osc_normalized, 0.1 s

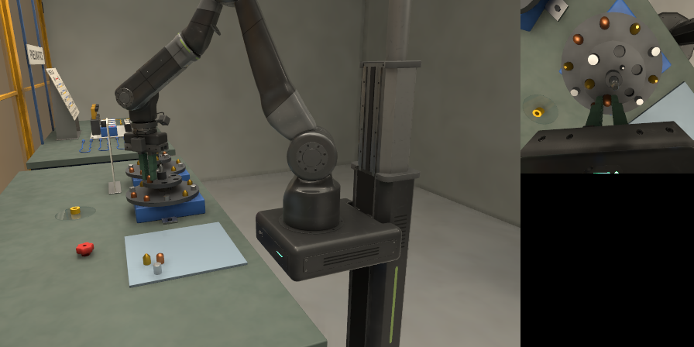R 430 -265 114, 0 0 -100, -77 64 0, 14. Base. Camera 503 847 417, -33 -90 -27, -94 34 -2

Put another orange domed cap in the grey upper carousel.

[0.001, 0.001, -0.012, 0.004, 0.002, 0.000, 0.47, 0.000, 0.000, 0.000]
